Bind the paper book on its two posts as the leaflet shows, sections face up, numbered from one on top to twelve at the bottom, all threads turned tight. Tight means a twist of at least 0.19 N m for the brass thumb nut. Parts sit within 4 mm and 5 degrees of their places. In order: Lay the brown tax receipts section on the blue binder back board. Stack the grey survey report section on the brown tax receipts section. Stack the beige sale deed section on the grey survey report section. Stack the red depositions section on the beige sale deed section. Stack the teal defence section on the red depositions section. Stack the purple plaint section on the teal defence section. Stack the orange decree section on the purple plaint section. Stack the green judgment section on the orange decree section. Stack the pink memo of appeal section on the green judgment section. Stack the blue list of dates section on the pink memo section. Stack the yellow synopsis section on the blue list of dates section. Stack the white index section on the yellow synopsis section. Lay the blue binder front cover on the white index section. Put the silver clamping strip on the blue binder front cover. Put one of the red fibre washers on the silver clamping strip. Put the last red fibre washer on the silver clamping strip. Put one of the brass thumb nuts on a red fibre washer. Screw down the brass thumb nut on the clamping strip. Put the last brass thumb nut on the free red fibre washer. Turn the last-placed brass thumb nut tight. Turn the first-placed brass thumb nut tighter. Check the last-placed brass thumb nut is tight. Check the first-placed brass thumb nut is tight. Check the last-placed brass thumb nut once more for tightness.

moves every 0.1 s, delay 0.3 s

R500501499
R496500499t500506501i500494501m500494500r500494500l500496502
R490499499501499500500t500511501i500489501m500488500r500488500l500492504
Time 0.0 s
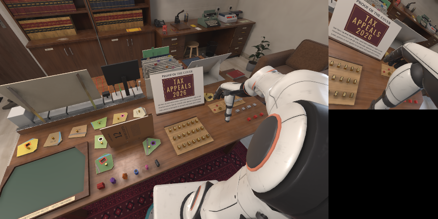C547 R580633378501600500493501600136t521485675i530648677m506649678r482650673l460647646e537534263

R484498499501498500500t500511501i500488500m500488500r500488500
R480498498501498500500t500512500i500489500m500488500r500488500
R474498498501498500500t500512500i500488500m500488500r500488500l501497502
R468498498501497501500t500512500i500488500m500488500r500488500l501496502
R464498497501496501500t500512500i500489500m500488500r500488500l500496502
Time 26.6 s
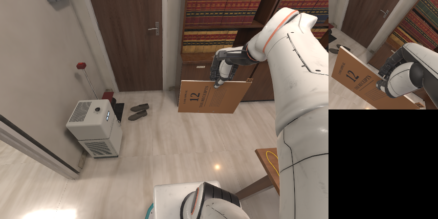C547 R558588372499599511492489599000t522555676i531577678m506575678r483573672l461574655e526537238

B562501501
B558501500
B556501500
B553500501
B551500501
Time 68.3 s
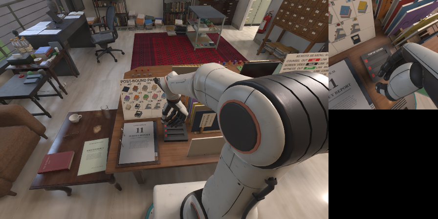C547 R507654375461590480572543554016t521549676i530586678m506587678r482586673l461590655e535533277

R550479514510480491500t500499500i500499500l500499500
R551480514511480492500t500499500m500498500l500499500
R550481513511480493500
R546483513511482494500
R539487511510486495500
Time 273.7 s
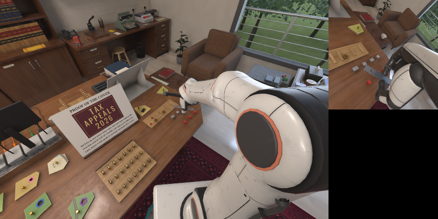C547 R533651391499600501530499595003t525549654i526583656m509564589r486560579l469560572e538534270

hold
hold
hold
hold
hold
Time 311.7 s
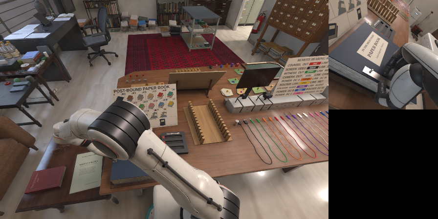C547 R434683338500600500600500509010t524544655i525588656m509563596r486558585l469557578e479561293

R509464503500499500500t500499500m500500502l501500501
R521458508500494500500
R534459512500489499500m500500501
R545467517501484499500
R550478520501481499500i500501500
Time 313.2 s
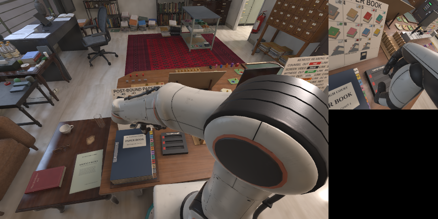C547 R489655361499600499569502572011t524543655i525590656m509562605r486557593l470556584e531533272

R557492522502491499500
R554491521502497499500
R547490519
R539490515
R525493509
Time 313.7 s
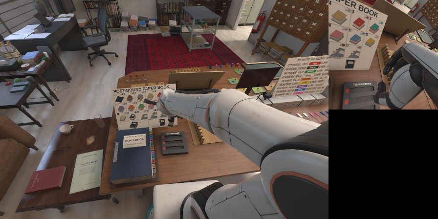C547 R519651373499600498543502590011t524543655i525590656m509562605r486557593l470556584e540532259

R513496506
R506498502
hold
hold
R500500500
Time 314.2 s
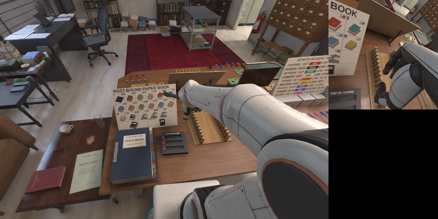C547 R537648380499600499543501590011t524543655i525590656m509562605r486557593l470556584e539532259

hold
B493495500
B481487500
B468479500
B460473500
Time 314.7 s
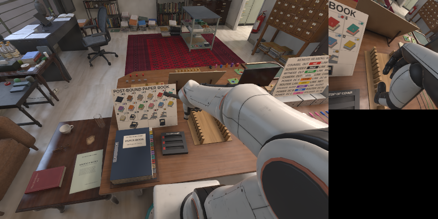C547 R537647380500600500543500590011t524543655i525590656m509562605r486557593l470556584e539532259

B456470500
B457470500
B461473499
B470479499
B482488500
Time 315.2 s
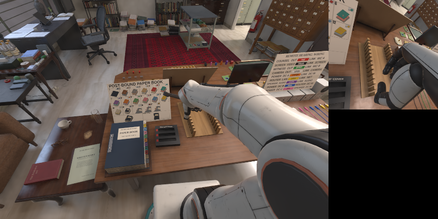C547 R537647380500600500543500590011t524543655i525590656m509562605r486557593l470556584e539532259

B494496500
B501498495
B504496488
B504493481
B505490474
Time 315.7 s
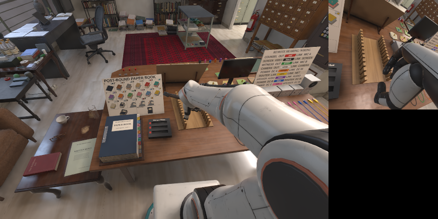C547 R537647380499600500543500590011t524543655i525590656m509562605r486557593l470556584e538532259

B507487467
B509485461
B510482454
B511480449
B511478443
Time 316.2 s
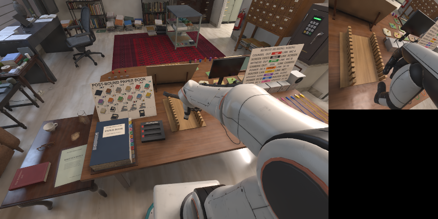C547 R537647380500600500543500590011t524543655i525590656m509562605r486557593l470556584e539532259

B512476438
B514474433
B515473430
B515471427
B515470423
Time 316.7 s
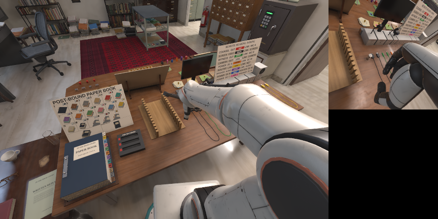C547 R537647380500600500543500590011t524543655i525590656m509562605r486557593l470556584e539532259

B515469420
B516468418
B516467417
B516467416
B516467416
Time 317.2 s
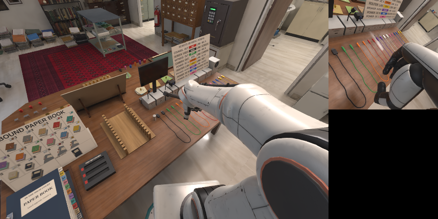C547 R537647380500600500543500590011t524543655i525590656m509562605r486557593l470556584e539532259

B517468417
B517468418
B516469420
B515470424
B514471426
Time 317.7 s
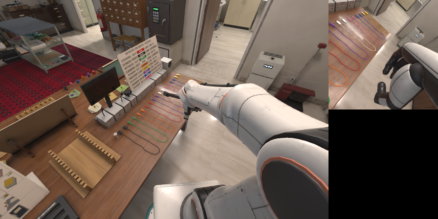C547 R537648380500600500543501590011t524543655i525590656m509562605r486557593l470556584e539532259

B514473430
B513475434
B513476438
B512478443
B511480449
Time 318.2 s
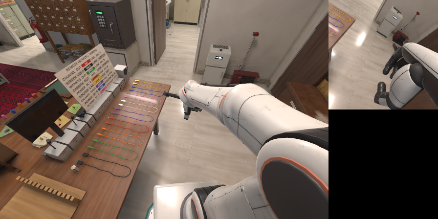C547 R537648380499600500543501590011t524543655i525590656m509562605r486557593l470556584e539532259

B509482455
B508485461
B507488467
B505491475
B504493482
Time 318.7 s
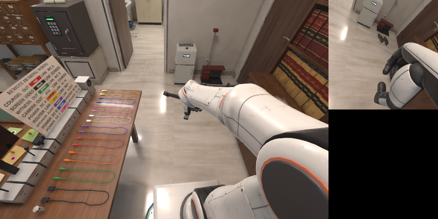C547 R537648380499600500543501590011t524543655i525590656m509562605r486557593l470556584e539532259

B503496489
B501498495
B502500499
B507500500
B512500500
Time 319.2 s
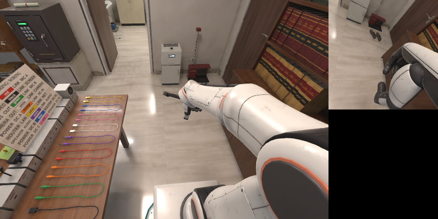C547 R537648380499600500543501590011t524543655i525590656m509562605r486557593l470556584e539532259

B517500500
B522501501
B527501501
B531500500
B536500500
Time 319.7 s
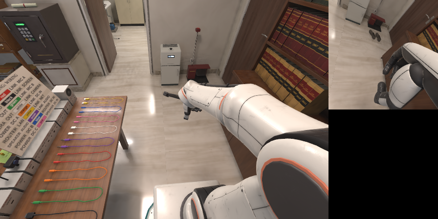C547 R537647380500600500543500590011t524543655i525590656m509562605r486557593l470556584e539532259

B540501500
B545501500
B548501500
B552501500
B555501500
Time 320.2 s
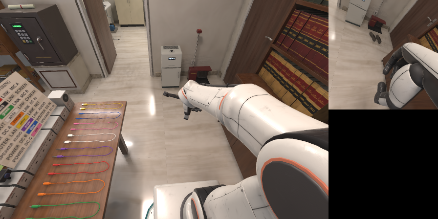C547 R537647380500600500543500590011t524543655i525590656m509562605r486557593l470556584e539532259

B558501500
B562501500
B564501500
B567501500
B568501500
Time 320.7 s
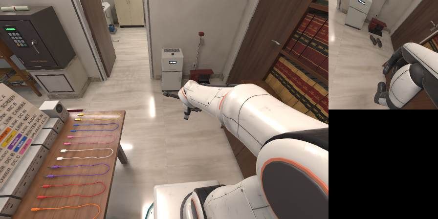C547 R537647380500600500543500590011t524543655i525590656m509562605r486557593l470556584e539532259

B570501500
B571501500
B572501500
B574501501
B574501501
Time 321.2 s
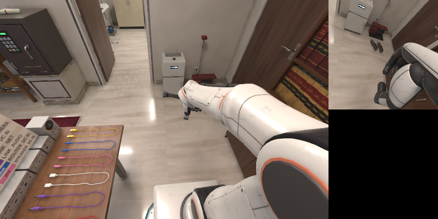C547 R537647380500600500543500590011t524543655i525590656m509562605r486557593l470556584e539532259

B575501500
B573501500
B573501500
B572501500
B570501500
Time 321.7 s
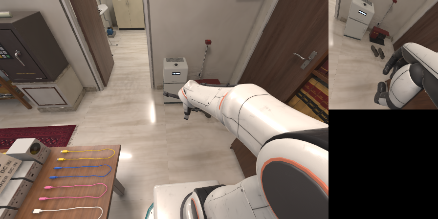C547 R537648380500600500543500590011t524543655i525590656m509562605r486557593l470556584e539532259

B569501500
B568501500
B565501500
B563501500
B559501500
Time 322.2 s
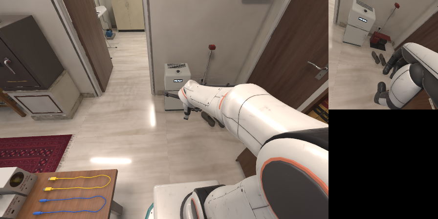C547 R537647380500600500543500590011t524543655i525590656m509562605r486557593l470556584e539532259

B556501500
B553501500
B549501500
B546501500
B542501500
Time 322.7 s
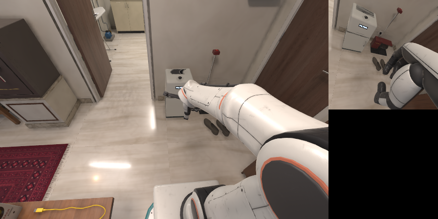C547 R537647380500600500543500590011t524543655i525590656m509562605r486557593l470556584e539532259

B538501501
B533501501
B528500500
B524500500
B519500500
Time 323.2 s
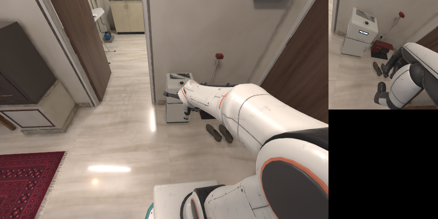C547 R537648380500600500543500590011t524543655i525590656m509562605r486557593l470556584e539532258

B514500500
B509500500
hold
B502500502
B506500508
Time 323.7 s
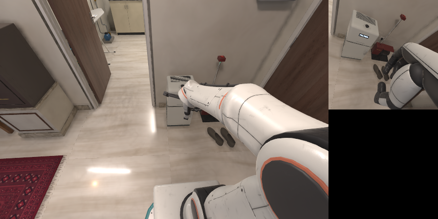C547 R537648380500600500543500590011t524543655i525590656m509562605r486557593l470556584e539532258

B511500515
B516501521
B520501527
B525501534
B530501541
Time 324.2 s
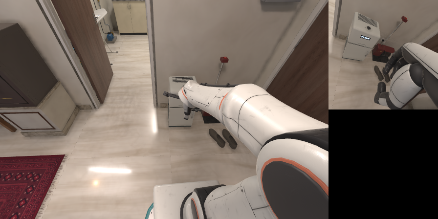C547 R537647380500600500543500590011t524543655i525590656m509562605r486557593l470556584e539532259

B534501547
B537502552
B541502557
B545502562
B549503566
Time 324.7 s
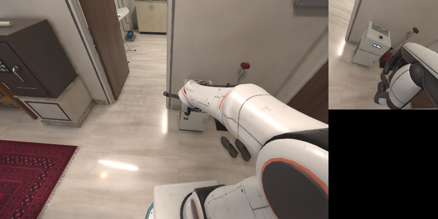C547 R537647380500600500543500590011t524543655i525590656m509562605r486557593l470556584e539532259

B551504570
B553504574
B556504577
B557504578
B559504581
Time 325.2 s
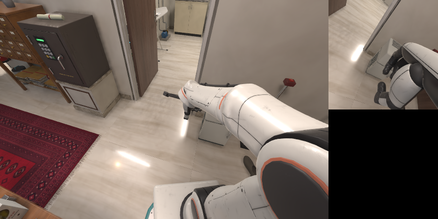C547 R537647380500600500543500590011t524543655i525590656m509562605r486557593l470556584e539532259

B560504583
B561505584
B561505584
B561505584
B559504582
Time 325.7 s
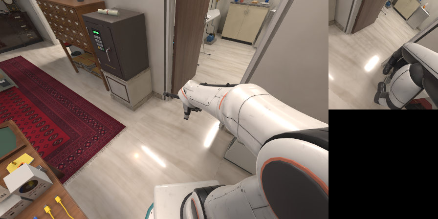C547 R537648380500600500543500590011t524543655i525590656m509562605r486557593l470556584e539532259

B559504582
B557504579
B557504578
B555504574
B552504571
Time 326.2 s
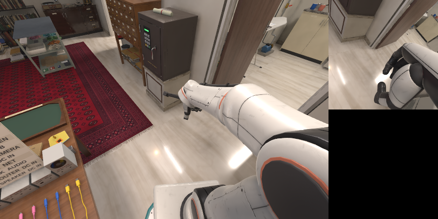C547 R537648380500600499543501590011t524543655i525590656m509562605r486557593l470556584e539532259

B548503566
B544502562
B541502558
B538502553
B535502548
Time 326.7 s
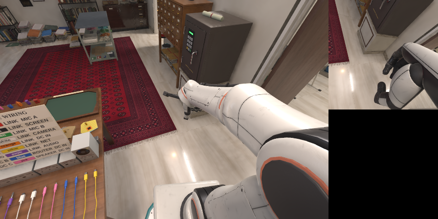C547 R537648380500600499543500590011t524543655i525590656m509562605r486557593l470556584e539532259

B530501541
B526501536
B521501529
B517500523
B512500516
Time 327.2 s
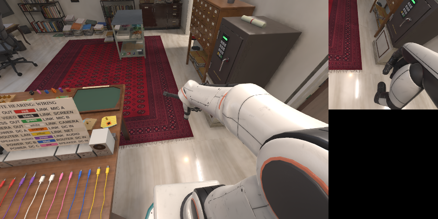C547 R537648380500600500543500590011t524543655i525590656m509562605r486557593l470556584e539532259

B507500509
hold
B503500500
B506500500
B511500500
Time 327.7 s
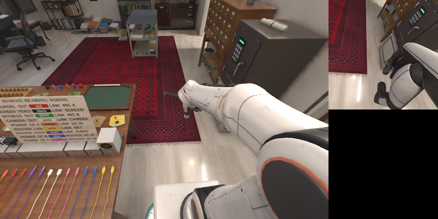C547 R537648380500600500543500590011t524543655i525590656m509562605r486557593l470556584e539532259

B515500500
B520500500
B524500499
B528500499
B531500500
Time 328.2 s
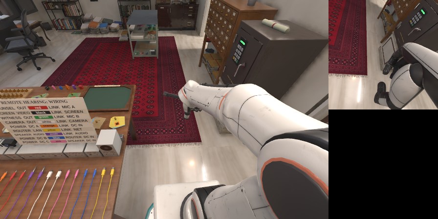C547 R537647380500600500543500590011t524543655i525590656m509562605r486557593l470556584e539532259

B535500500
B539500499
B542500499
B545500500
B549500500
